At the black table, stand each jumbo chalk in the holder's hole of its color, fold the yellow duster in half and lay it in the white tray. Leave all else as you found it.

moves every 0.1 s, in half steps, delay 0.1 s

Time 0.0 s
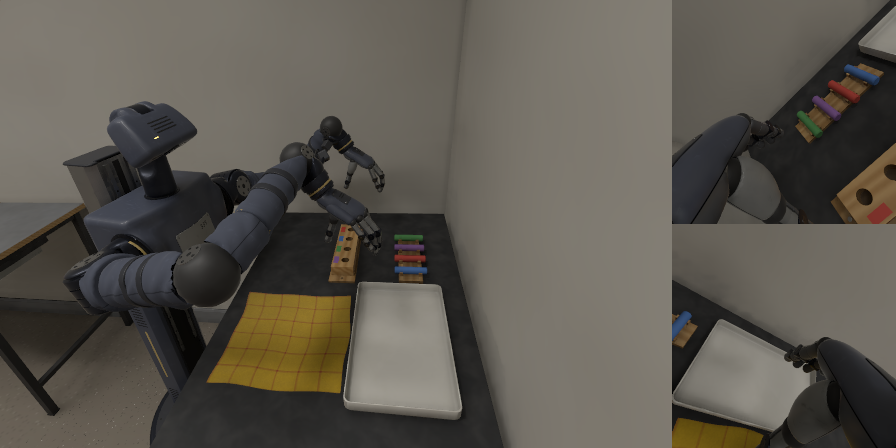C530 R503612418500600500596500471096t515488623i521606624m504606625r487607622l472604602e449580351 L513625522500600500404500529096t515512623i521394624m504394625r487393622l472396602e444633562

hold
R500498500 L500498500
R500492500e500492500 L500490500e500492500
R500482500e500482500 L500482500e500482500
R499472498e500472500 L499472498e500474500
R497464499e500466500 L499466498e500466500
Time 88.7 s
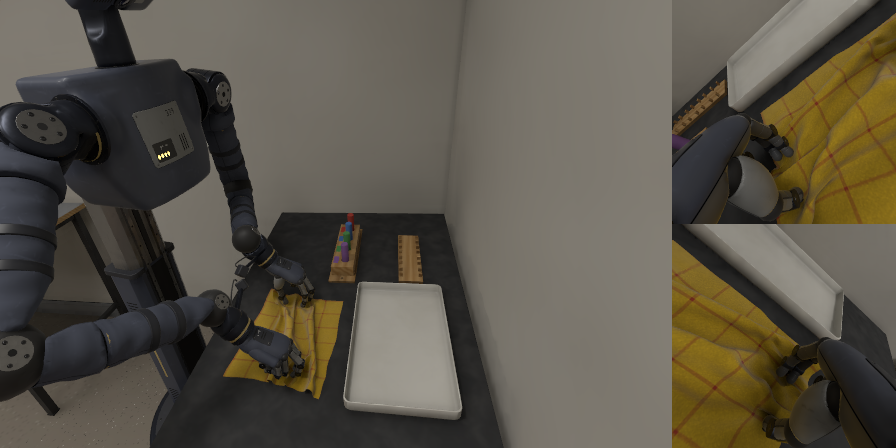C530 R459669378501600500600499491059t515513625i524587626m506586626r490541564l478539558e395585319 L460669433501600500401501510055t515487625i523419627m506416626r490459564l479461558e410617513

Rt500481498m500512499r500499501l500500501 Lt500519498m500486499r500501501
Rt500486498m500507499 Lt500515498i500497500m500489499
Rt500489498m500501500 Lt500512497
Rt500492498 Lt500498500i500502500m500501500l500500499
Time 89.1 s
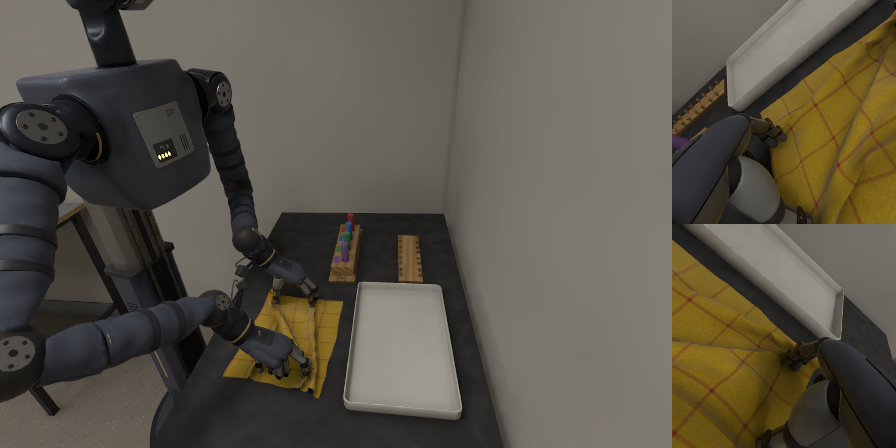C530 R459669378501600500600499491091t515492624i524596625m506600625r490540566l478539560e394585319 L460669433501600500401501510093t515508624i523402625m506400625r490460566l479461560e410617513

Rt500505501i500497501m500497501 Lt500483502i500507501m500510501r500499498l500500498
Rt500516503i499493501m500492501r500501498l501500498 Lt501472502i500512501m500515500r500500497l501500497
Rt500525502i499489501m500488500r500500497 Lt501471501i500512501m500516500r500500497
Rt501523502r500500497l501500497 Lt501482500i500507500m500510500r500500497l501499497
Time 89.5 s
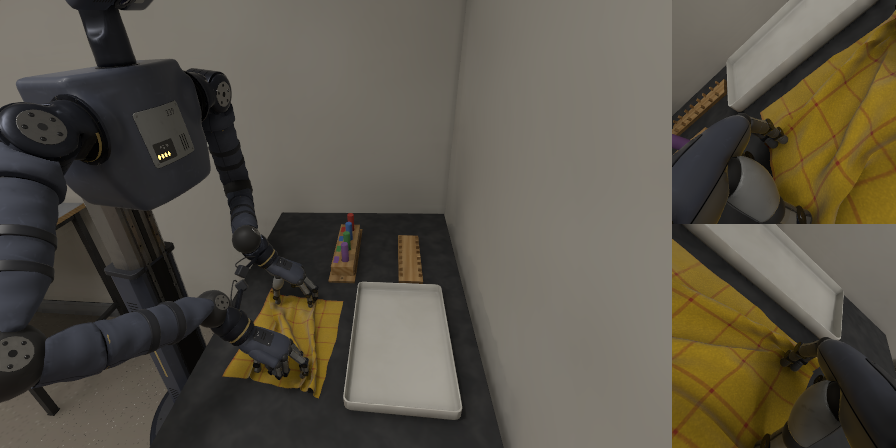C530 R459669378501600500600499491078t515499625i523590626m506594625r490540564l479539558e394585319 L460669433501600500401501510065t515492626i523413626m506413625r490460563l479461557e410617513

Rt501520500i500493500m500492500r500500497 Lt501488499i500504500m500504500r500500497
Rt501512499i500497499r500500497l501500498 Lt501495499i500502499m500502500r500500497l500500498
Rt501507499i500500499m500501500r500500497l501500498 Lt501498499r500500497l500500498
Rt501504499i500500499m500499500r500500497l500500498 Li500503499m500503500l500500498
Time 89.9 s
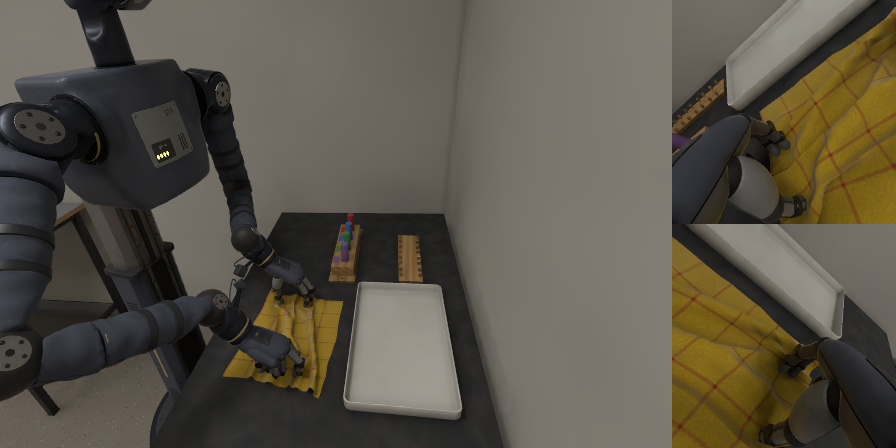C530 R458669378500600500600500491063t515508625i523584626m506586625r490540561l479539556e394585319 L460669433501600500401501510056t515487625i523417626m506417625r490460560l479460555e410617513

Rt501506500i500498500m500498500l500500498 Lt500496499i500503500m500503500r500499498l500499498
Rt500506500r500501498l500501498 Lm500503500
Ri500498500 Li500502500m500503500r500498500
Rt500505500r500502500 Li500502500m500503500r500499501l500500501
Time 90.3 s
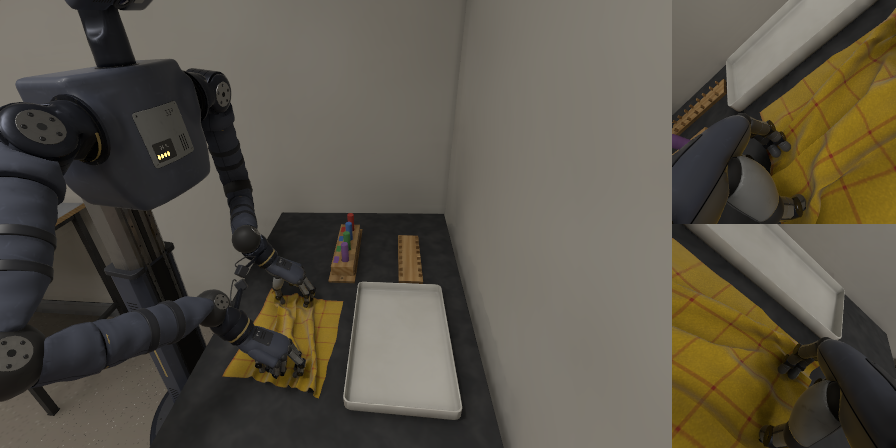C530 R459669378500600500600500491062t515507625i523582625m506585625r490541558l479540553e394585319 L460669433501600500401501510051t515485624i523420626m506420625r490458559l478459553e410617513

Rl500500501 Li500502500m500503500r500500502l500501502
Rt500504500r499500502l500500502 Lr500501503
Ll501501502
Rt500506500r500499502l500500502 Lt500496500i500502500m500503500r500500502l501500502
R502502499t501508500i500498500m500498500r500501500l501500500 L501496502t501494500i500504500m500504500r499500500l501500500
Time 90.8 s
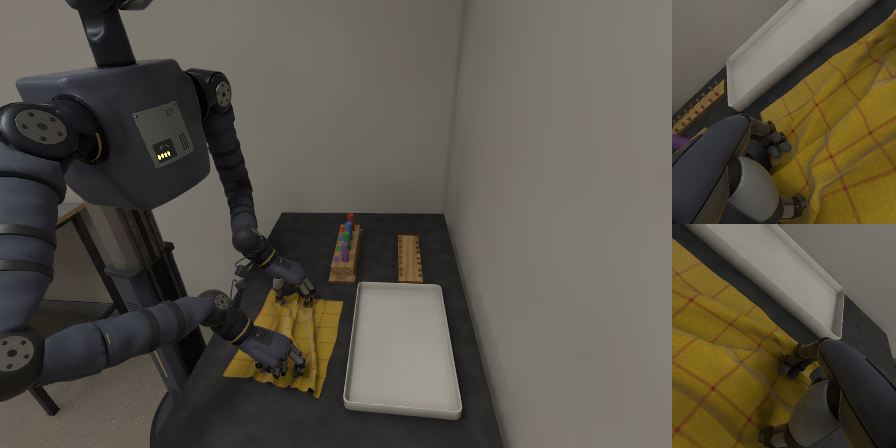C530 R459669378500600500600500491062t515506625i523582625m506584625r490541560l478540555e394585319 L460669433501600500401501510050t515485624i523421626m507421625r490459561l479460555e410617513

Rt501509500r500501499l500500499 L503490501t501493500m500504500r499499498l500499498
Ri500497500m500497500r500501498l500501498 L507484500t500494499i500504499m500504499
Rt500508500m500497500r500501498 L512484497t500502500i501500500m500499500r500500502l500501502e513500498
Rt500508500i500497500m500497500l500500498 L517490496l500501503
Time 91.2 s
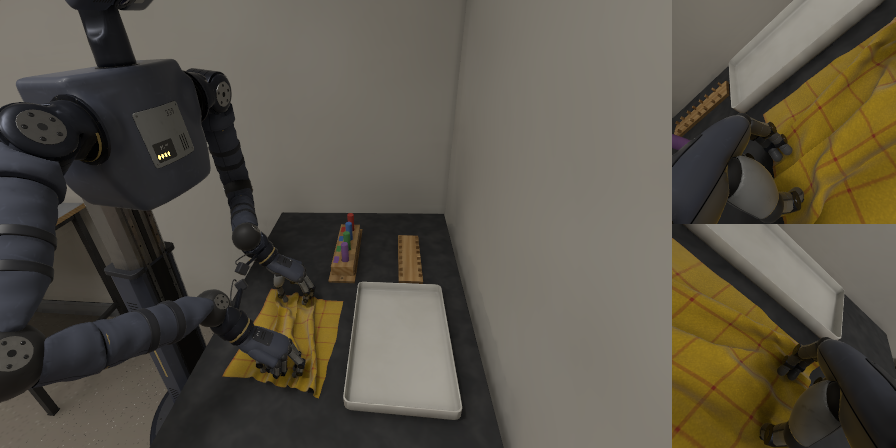C530 R459669378500600500600500491056t515510625i523580625m506582625r490542559l478541553e394585318 L461666433501600500401501510038t515479624i523426625m506425624r490459560l478460554e411617513

Rt500508500m500497500r500500499 L518496498m500498501
Rt500508499i500498500r500500499 L513502498i500499500r500500502l500500502
Ri500498500 Lr500500502
Rt501509499i500497500m500497500l501501500 Lr500500502l500500502
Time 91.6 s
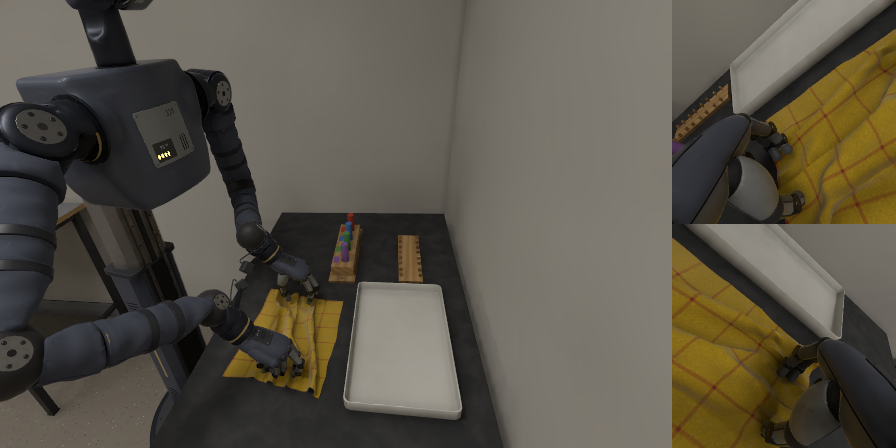C530 R459669378500600500600500491050t515514624i523578625m506580625r490542558l478541552e394585319 L464666433501600500401501510044t515482624i524424626m507423625r490459564l478461558e412617512

Rt501507500i500496500m500496500 L500500500r500500502
R500500500500500500500t500507500i500496500m500496500 Ll501500501
Ri500496500m500496500 Lr500501501
Rt500506499i500496499m500496499
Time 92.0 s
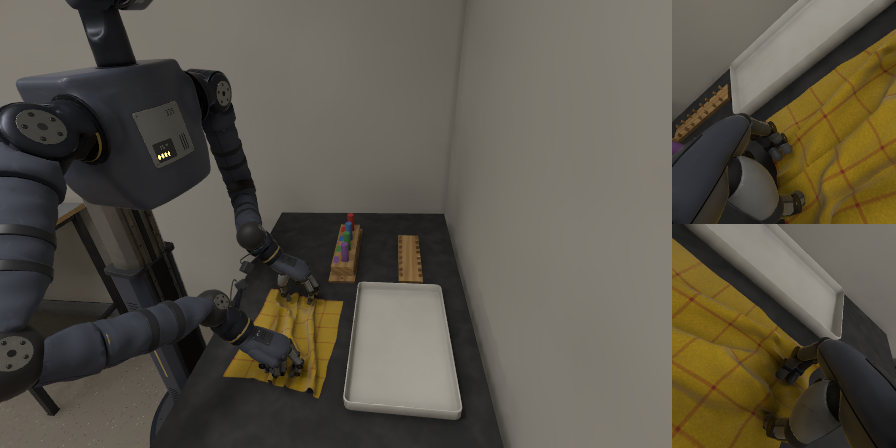C530 R459669378500600500600500491040t515520624i523574625m506576625r490542558l479542552e394585319 L464666433501600500401501510044t515482624i524424625m507423625r490459566l479461559e412617512

Rt500505499i500496499m500496499
Rt500505499i500496499m500496499
Rt500504500
Ri500498500m500498500 L503504501
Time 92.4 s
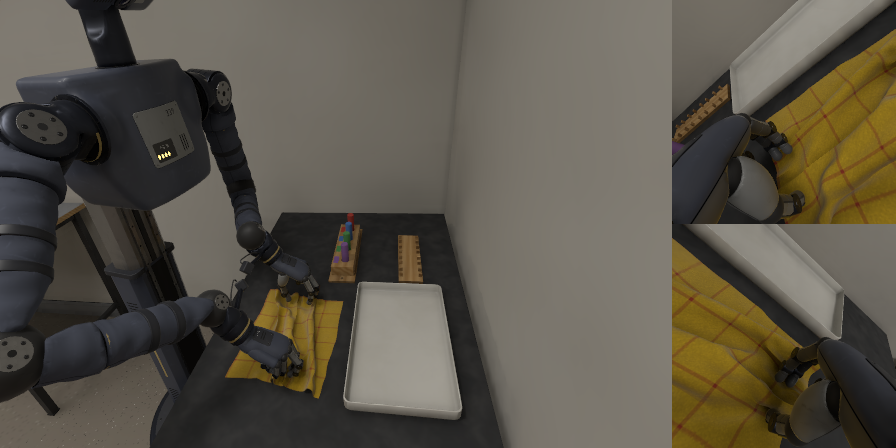C530 R459669378500600500600500491030t515525623i523569624m506572624r490542558l479542552e394585319 L464666433501600500401501510044t515482624i524424625m507423625r490460566l479461559e412617512

Rt500503500i500498500m500498500 L506514501
R503502501i500498500m500498500 L507518500
R503502501499500498500t500503499i500497500m500497500 L504514499
L502506499
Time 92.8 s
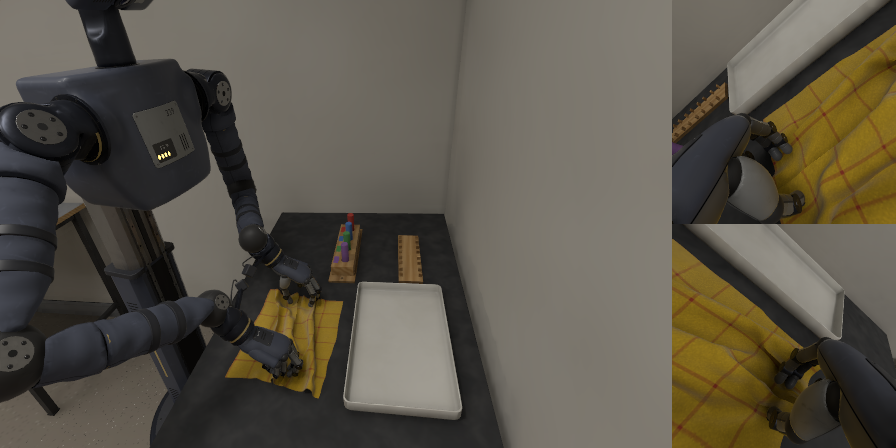C530 R459669378501600500600499491025t515527623i523566624m506569624r490542558l479542552e394585319 L465669433501600500401501510044t515483624i524424625m506424625r490460566l479461559e413617512

hold
R500500500t500503500i500499500m500499500
Ri500499500m500499500
hold
Rt500502500i500498500m500498500 Lt500495500i500505500m500504500
Lm500505500
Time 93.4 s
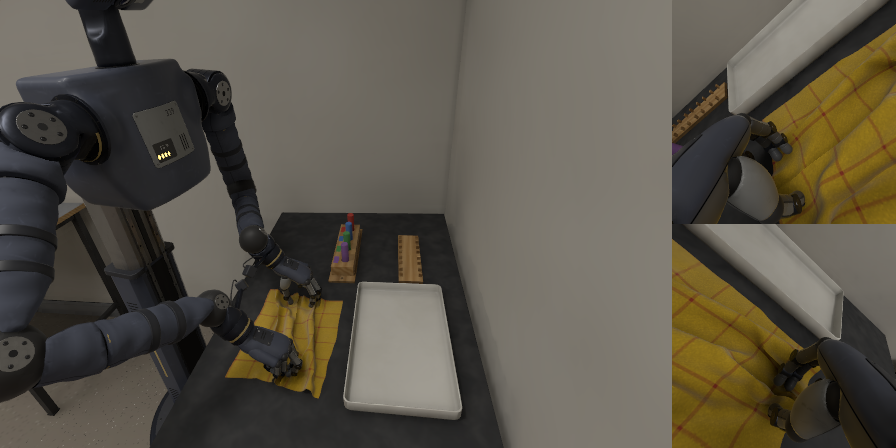C530 R459669378501600500600499491020t515530623i523564624m506567624r490542558l479542552e394586319 L465669433501600500401501510043t515482624i524425625m506425625r490460566l479461559e413617512

Rt500502500i500498500m500498500 Li500505500
Rt500502500i500498500m500498500 Lt500495500i500505500m500505500
Rt500502500m500498500 Li500505500m500505500
Rt500502500i500498500m500498500 Lt500495500i500506500m500505500
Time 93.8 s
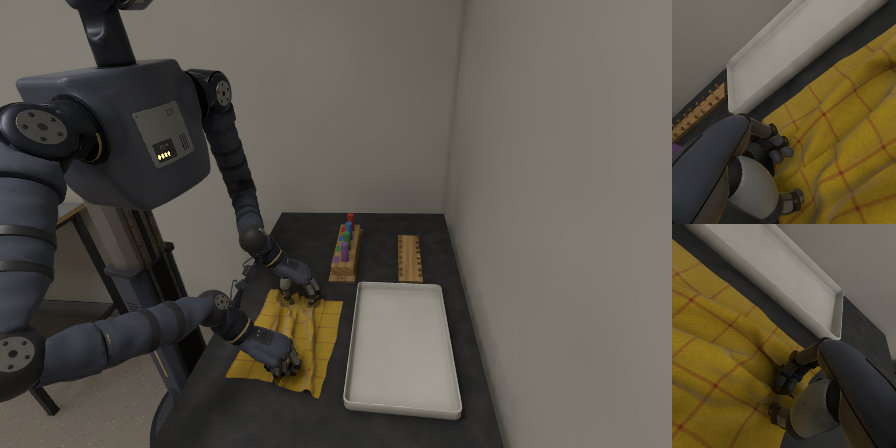C530 R459669378501600500600499491017t515532623i523562624m506565624r490542558l479542552e394586319 L465669432501600500401501510035t515479625i524430626m506429625r490460566l479461559e413617512

Rt500503500m500498500 Lt500495500i500506500m500505500
Ri500498500m500498500 Lt500494500i500506500m500505500
Rt500503499i500498500m500498500 Lt500493500i500506500m500505500
Rt500503499i500498500m500498500 L501504502t500493500i500506500m500506500
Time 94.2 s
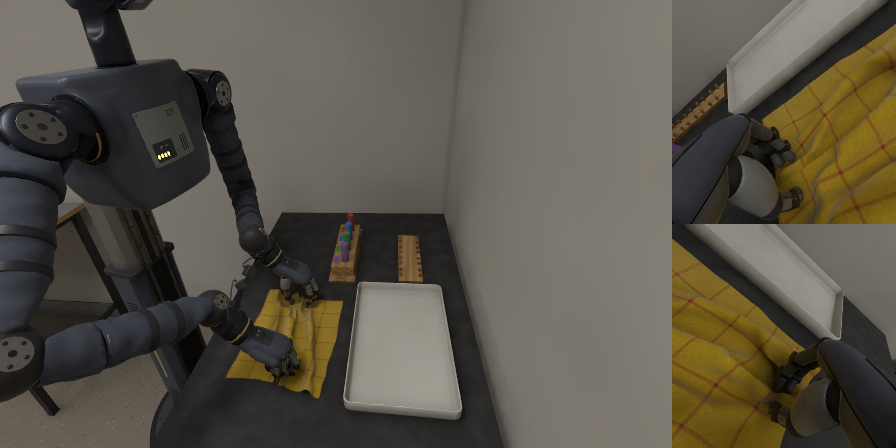C530 R459669378501600500600499491012t515534623i523560625m506562624r490542558l479542552e394586319 L465669432501600500401501510025t515477625i524438626m506436626r490460566l479461559e413617512

Ri500498500m500498500 Lt500497499i500506500m500506500
Li500506500m500506500
Rt500501500 Li500506500m500506500
Rt500502500i500499500m500499500 Li499507500m500506500
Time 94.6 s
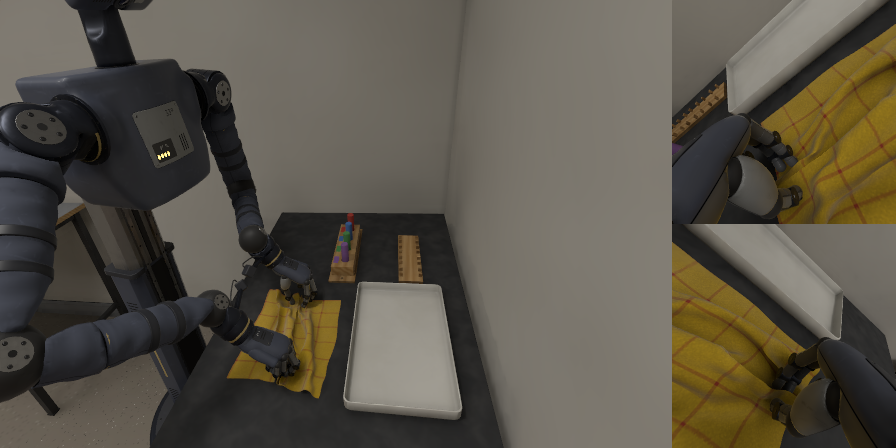C530 R459669378501600500600499491008t516536623i523558625m506560624r490542558l479542552e394586319 L465669432501600500401501510016t515475624i524445626m507442626r490460566l479461559e413617512

Ri500499500 Li499507499m500506500
Ri500499500m500499500 Lt500498500i500504499m500502499
Rt500501500i500498500m500498500 Lt501493499i499503499m499504498r500500499
Rt500501500 Lt501490498i499503498m499506497r500500497l500500497
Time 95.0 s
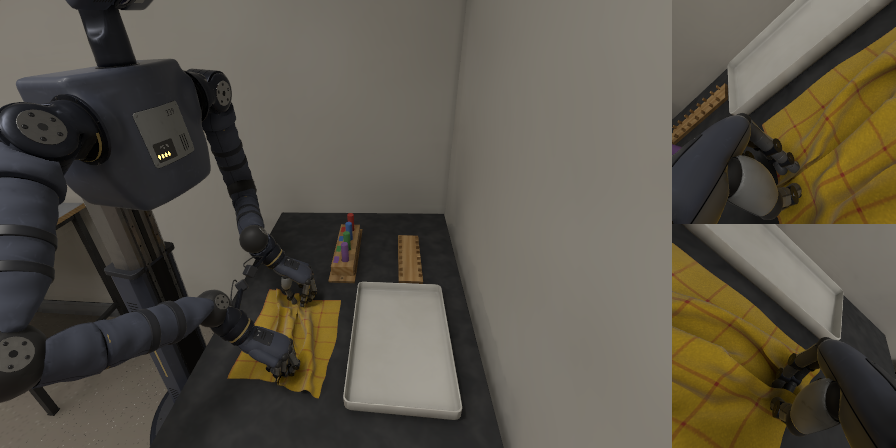C530 R459669378501600500600499491006t516538623i523557625m506559624r490542558l479542552e394586319 L465669432501600500401501510009t515472624i523453625m507445625r490460566l479461559e413617512

Rt500502500
Ri500498500m500498500 Li500501500r500500497
Rt500502500 Lt501493499i500501500r500500497l501499498
Ri500498499 Lm500501500l501499498
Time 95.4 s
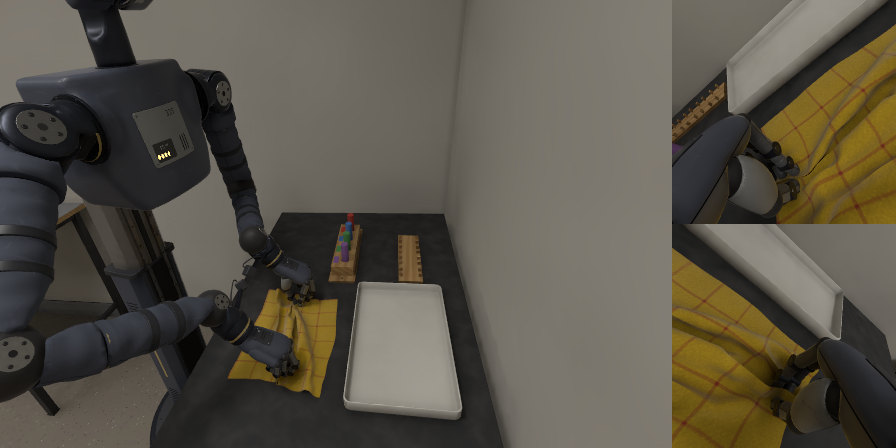C530 R459669378501600500600499491003t516539623i523556625m506558625r490542558l479542552e394586319 L465669433501600500401501510003t515469623i523453625m506450624r490460562l479461556e413617512

Rt500503499i500497499m500498499 Lr500500497l500499498
Lt500494499i499503499m500502500r500499497l500500498
Lt500493499l500500498
Ll500499498
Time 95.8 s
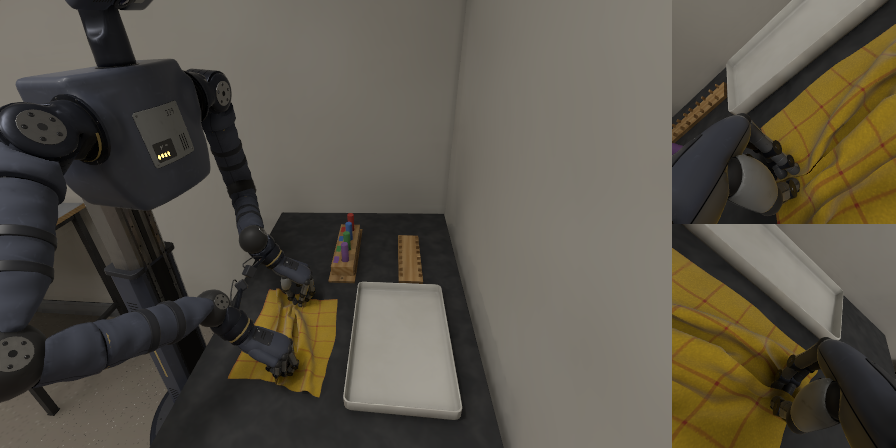C530 R459669378501600500600499491002t516539623i524555625m507557624r490542558l479542552e394586319 L465669433501600500401501510002t515468624i523453625m506450624r490460559l479460554e413617512

Li499504498m500503499r500499499
Lt501492498
Lr500499499
hold
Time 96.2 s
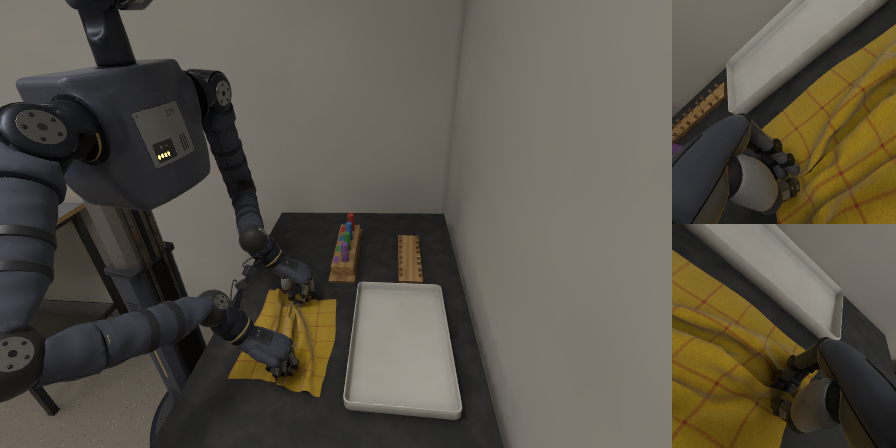C530 R459669378501600500600499491002t516539623i524555625m507557624r490542558l479542552e394586319 L465669433501600500401501510002t515468624i524453624m506450624r490458557l478459552e413617512

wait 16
Rt500505499i499497499m499497499 Lt501490497i498505498m500504498
R500500500t501514495i498493497m499493497l500499501 L500502500t502481494i497508497m499508496r500500501l500501501
Rt502523490i497489495m499489495 Lt503472489i495513494m499512493r500499500
Ri498488495m499489494r500500499l500500499 L500500500l500500499
Lt503474489m499512494r499499498
Lt503474489
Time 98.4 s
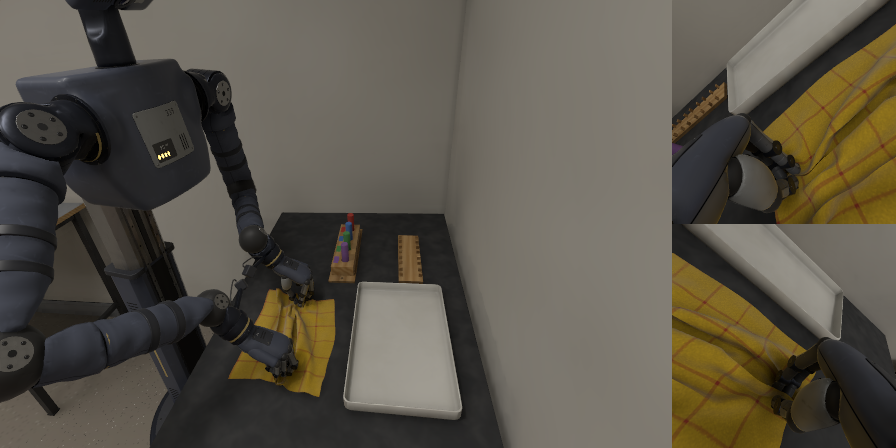C530 R459669378501600500600499491000t516540623i524554624m505556624r490542557l478541552e394585319 L465669432501600500401501510000t515464624i525454624m504453623r490457557l478459552e413617512

Rt503523489m500489495r500501499
Lt503473488m498511493
hold
R500500500i497488495 Lm497512493
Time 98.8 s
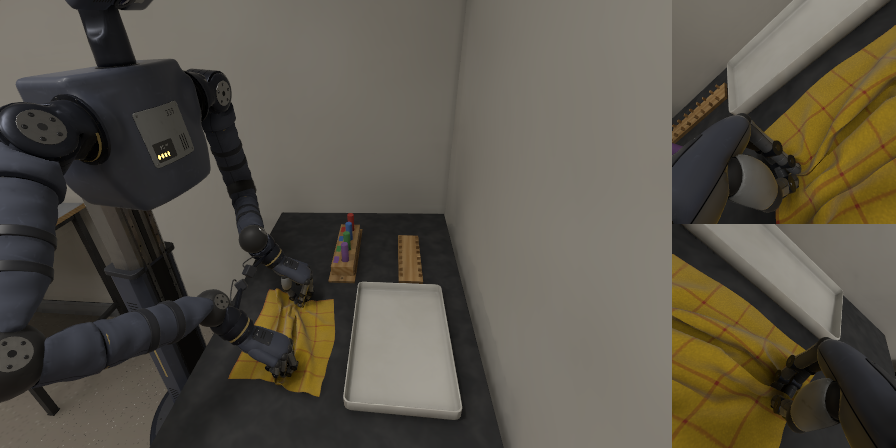C530 R459669378501600500600499491000t516540623i524554624m505555624r490543556l478541551e394585319 L465668432501600500401501510000t516464624i525454624m507453624r489457556l478459551e413617512

R501496502 L500498500
R503490501m500489495 L502492499
R503484501t502523489 L502486499
R503480501 L502480499
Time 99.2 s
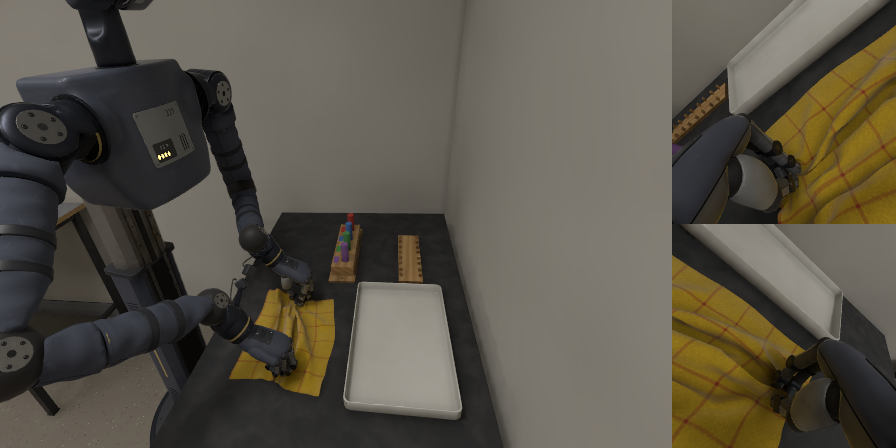C530 R459667378501600500600499491000t517541623i525554625m505552623r490543556l478541551e394585318 L465667432501600500401501510000t516464624i525454624m507454624r489457556l478459551e413617512

R503478501i496487495 L502476499
R503476501 L503476498
R503480501 L503480498
R501486502t502524489 L502486499
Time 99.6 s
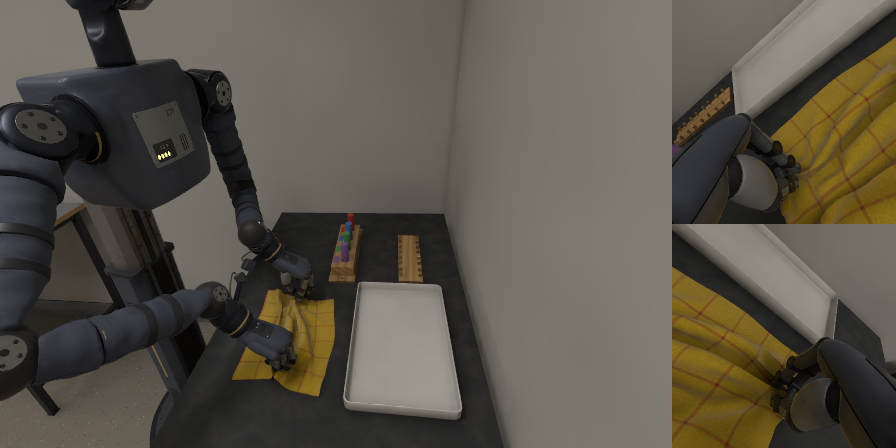C530 R460662378501600500600499491000t517541623i524554625m505551623r490543556l478541551e394583317 L466662432501600500401501510000t516464624i525454624m507454624r489457556l478459551e413617511

R500494500
hold
Ri497486494 L500500500
R500500500m501492496
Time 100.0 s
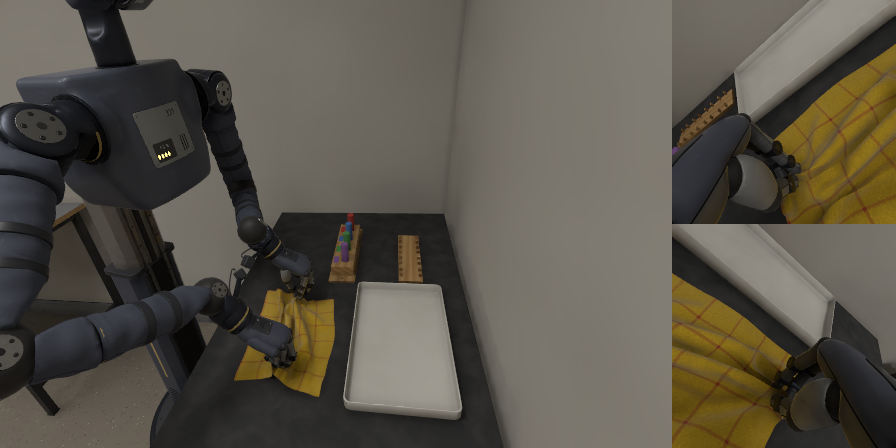C530 R460661378501600500600499491000t517541623i524554625m505551623r490543556l478541551e394583317 L466661432501600500401501510000t516464624i525454624m507454624r489457556l478459551e413617511

hold
hold
Rt501524489m499492496
hold
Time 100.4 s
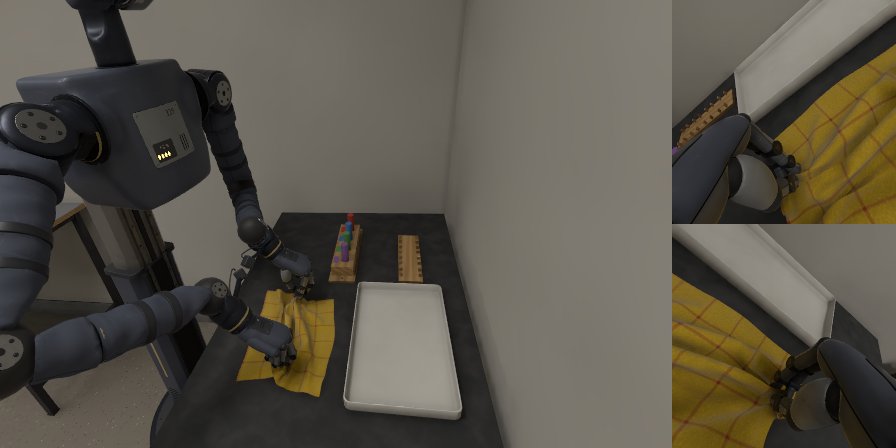C530 R460661378501600500600499491000t517542623i525554625m506551623r490543556l478541551e394583317 L466661432501600500401501510000t516464624i525454624m507454624r489457556l478459551e413617511

hold
hold
R500488500i496485494 L500488500
R500472500500502500500 L500472500
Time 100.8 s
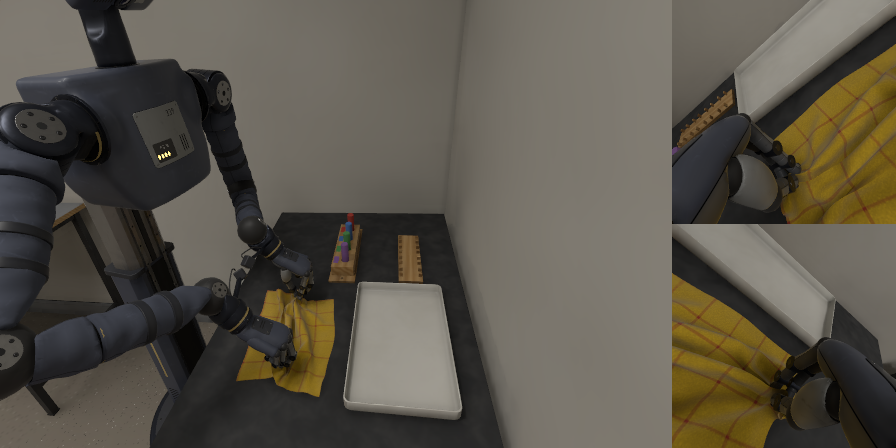C530 R460660378501600500600499490000t517542623i525554625m505551623r490543556l478541551e394583317 L466660432501600500401501510000t516464624i525454624m507454624r489457556l478459551e413617511

R503450501501502497500m500491496 L503450501499502498500e510500501
R506432498498500494500e501474483 L504432499498502494500e514500500
R513416498498500487500e500470481 L512416500498500487500e514500496
R521406499499500479500t501525488m500491495e495472482 L521406499499500479500e515500490
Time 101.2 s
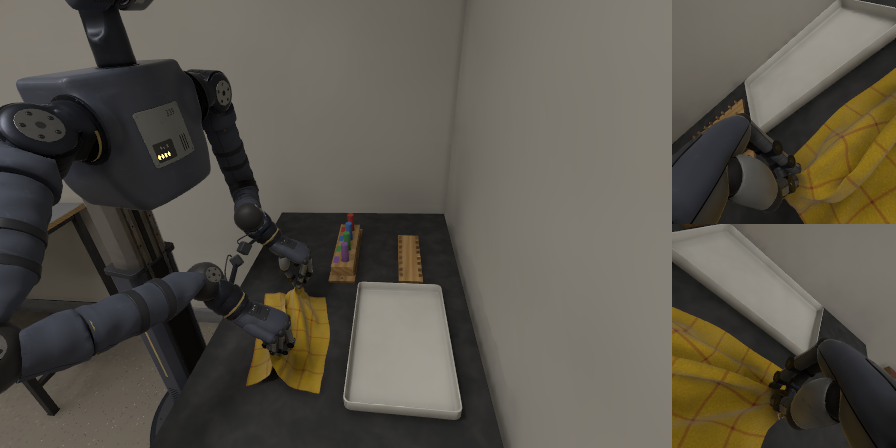C530 R462644378508600499599492490000t517542623i525554625m505551623r490543556l478541551e394578313 L468644432508600499401508510000t516464624i525454624m507454624r489457556l478459551e415617511

R531406496498500475500e498476487 L531406496498500475500e523502487
R542410494497500473500e505480490 L543412493497500473500e532500484
R559422495497500478500 L559422492498500475500e543498479
R574432492497500481500 L574432492499500479500e551496476
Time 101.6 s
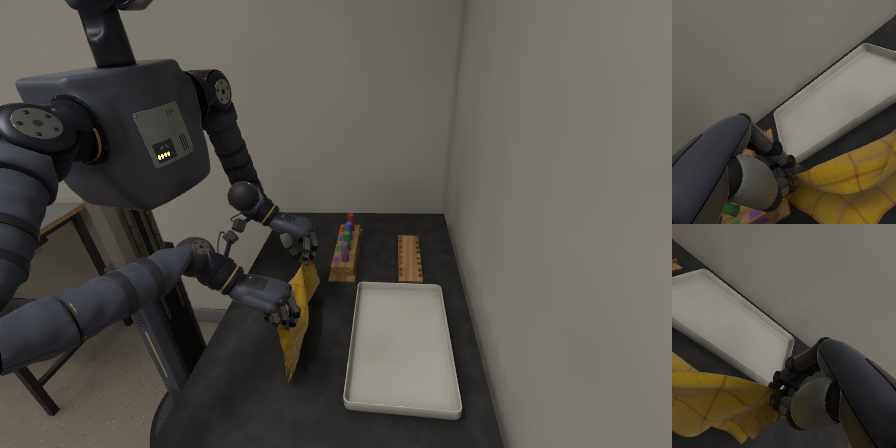C530 R471628377524597497597476490000t518542623i526554626m507551624r490543556l478541551e395573311 L477628431524597498404525510000t516464624i525454624m507454624r489457556l478459551e422617508

R587448491 L587448491e559494473
R593460489499500496500 L593460489e564490470
R598472489 L599472488e565486472
R601484489 L602484488499500498500e561484477
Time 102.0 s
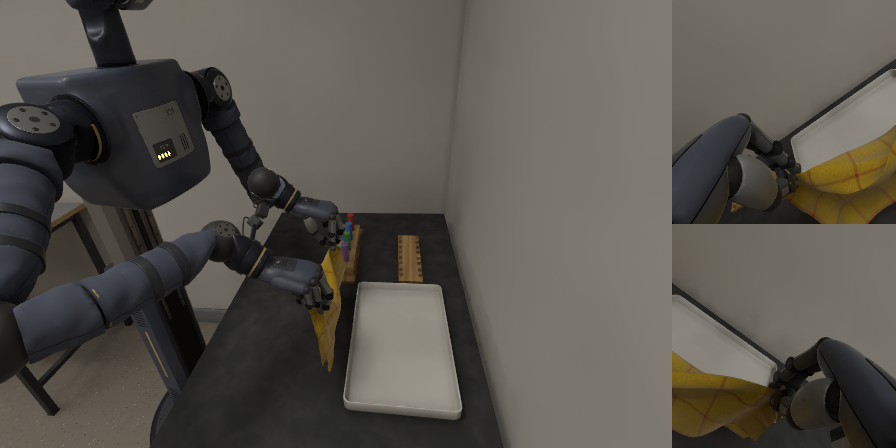C530 R491619375529596497595471490000t518542623i526554626m507551624r490543556l478541551e405570313 L496619429529596497405529510000t516464624i525454624m507454624r489457556l478459551e435615501

R602494488 L603494490e556482480
R602500488 L602502491e553480482
R601508489 L602508488e550480482
R601514489 L602516488e547478481
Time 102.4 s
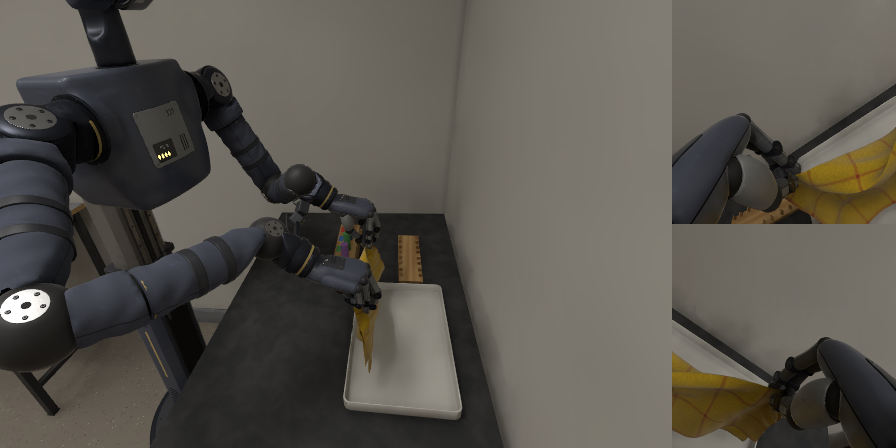C530 R513619372529596497595471490000t518542623i526554626m507551624r490543556l478541551e418569319 L518619426529596497405529510000t516464624i525454624m507454624r489457556l478459551e447611497

R599522488 L601522489
R598526489 L598526489
R589528490 L589528490
R578526492 L580528491e545472488
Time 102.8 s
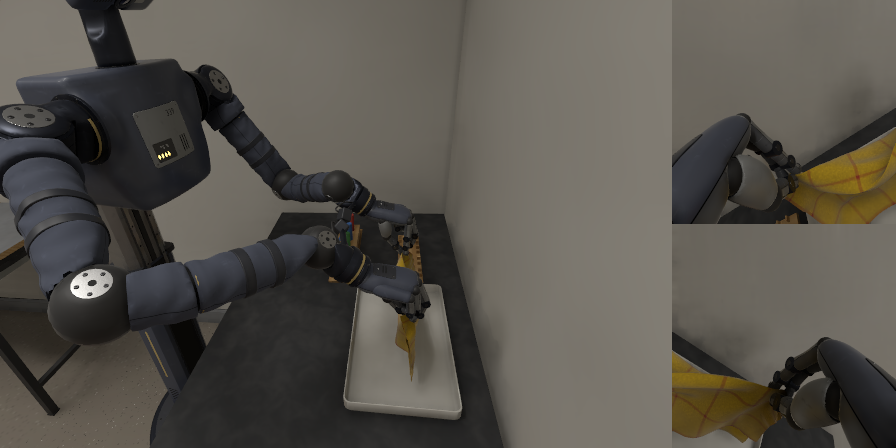C530 R535624370529596497595471490000t518542623i526554626m507551624r490543556l478541551e430570329 L541624424529596497405529510000t516464624i525454624m507454624r489457556l478459551e456606492

R567524492 L565526493e547468498
R553522494 L556522497e534472494
R537518495499502498500 L539518498e520484490
R524514496 L524514496
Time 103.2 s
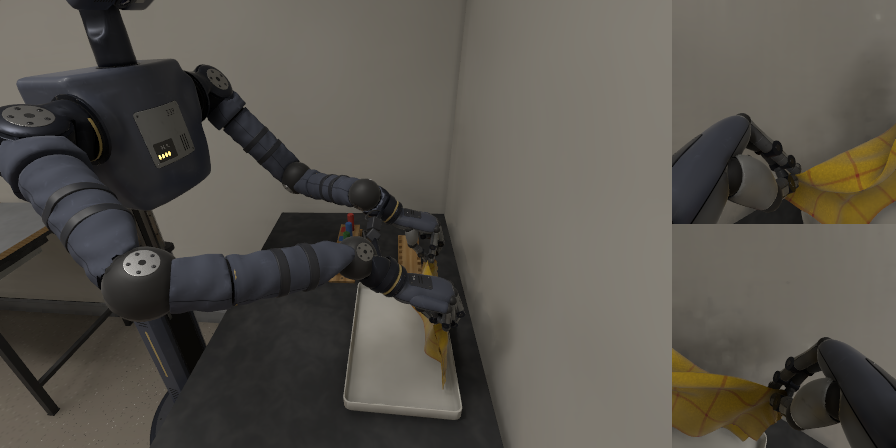C530 R546629369529596497595471490000t518542623i526554626m507551624r490543556l478541551e437571337 L552629423529596497405529510000t516464624i525454624m507454624r489457556l478459551e464600490

R512508497 L511506498
hold
L500500500
R498500501
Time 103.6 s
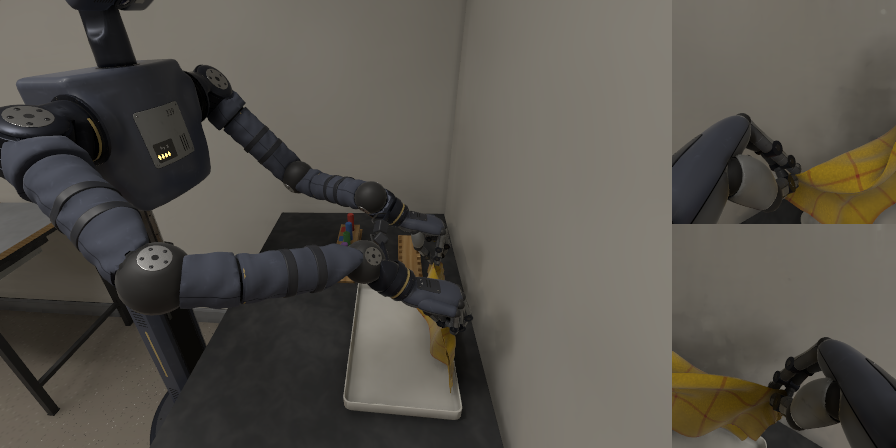C530 R547629368529596496595471490000t518542623i526554626m507551624r490543556l478541551e439571339 L553629422529596497405529510000t516464624i525454624m507454624r489457556l478459551e465600489

hold
hold
hold
hold
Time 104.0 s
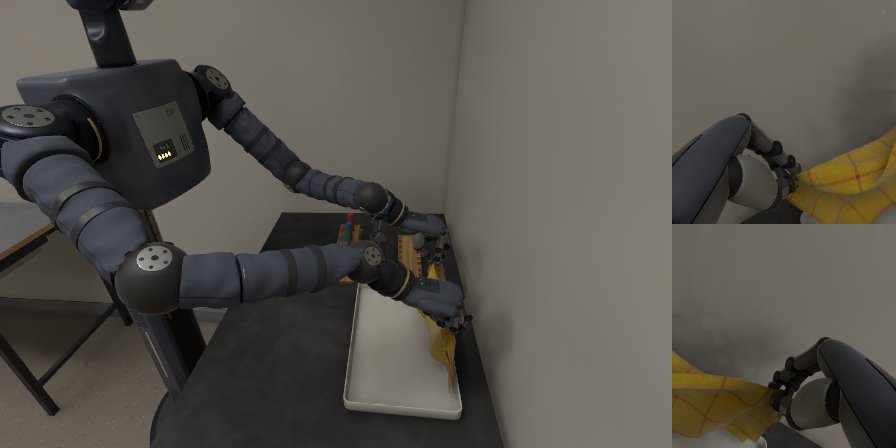C530 R547629368529596496595470490000t518542623i526554626m507551624r490543556l478541551e439571339 L553629422529596497405529510000t516464624i525454624m507454624r489457556l478459551e464600489

hold
hold
hold
hold
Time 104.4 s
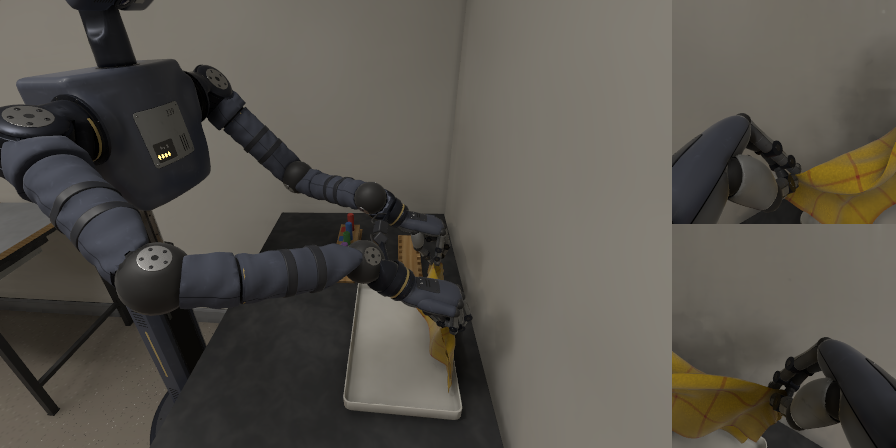C530 R547629368529596496595470490000t518542623i526554626m507551624r490543556l478541551e439571339 L553629422529596497405529510000t516464624i525454624m507454624r489457556l478459551e464600489

hold
hold
R499496498 L499494503
R499494498 L499488503
R496490498 L498480504
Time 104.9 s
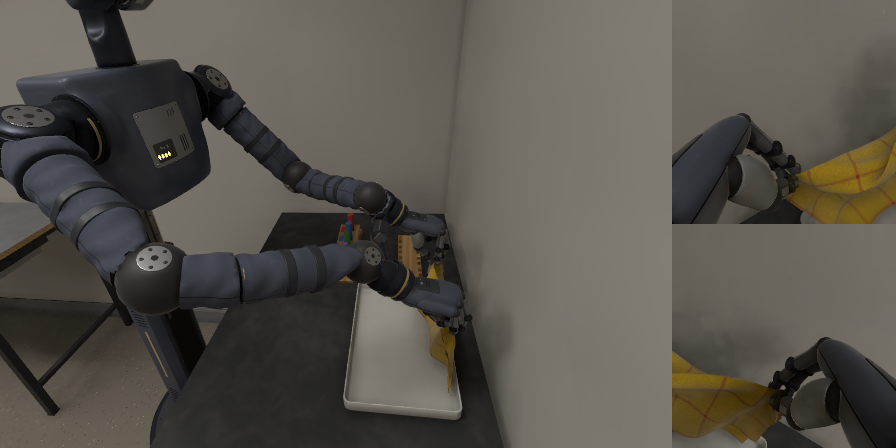C530 R547629368529596496595470490000t518542623i526554626m507551624r490543556l478541551e438571339 L553629423529596497405529510000t516464624i525454624m507454624r489457556l478459551e465600489

R495488496 L496476505
R495486496 L496476505
R496488498 L497478502
R498490497 L498484504
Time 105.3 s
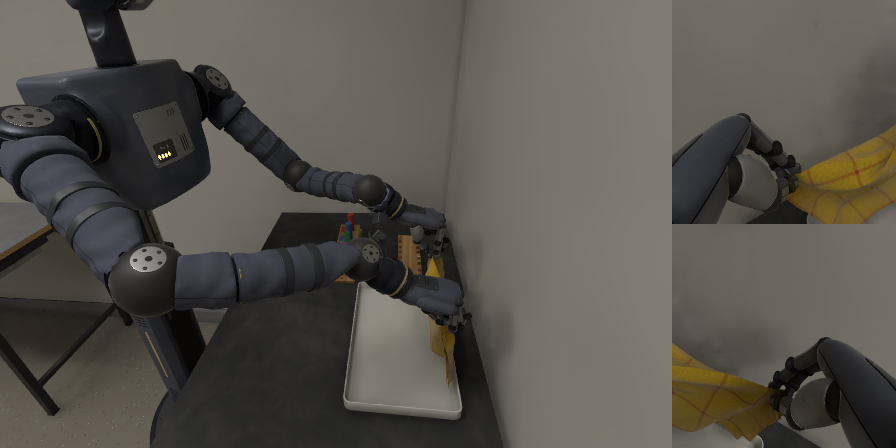C530 R546627368529596496595470490000t518542623i526554626m507551624r490543556l478541551e438570337 L552624423529596497405529510000t516464624i525454624m507454624r489457556l478459551e465599490

R498494497 L499488503
hold
hold
hold
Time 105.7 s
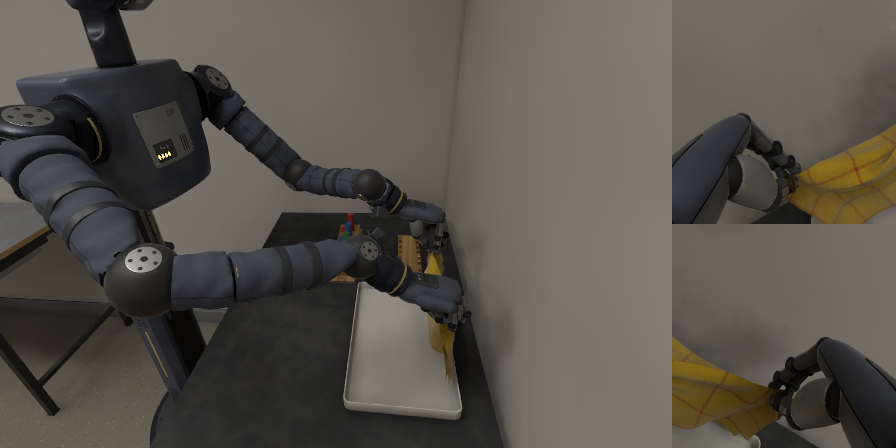C530 R546626367529596496595470490000t518542623i526554626m507551624r490543556l478541551e437570336 L552622424529596497405529510000t516464624i525454624m507454624r489457556l478459551e465599491

hold
hold
hold
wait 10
R498524501e502504506 L494502499
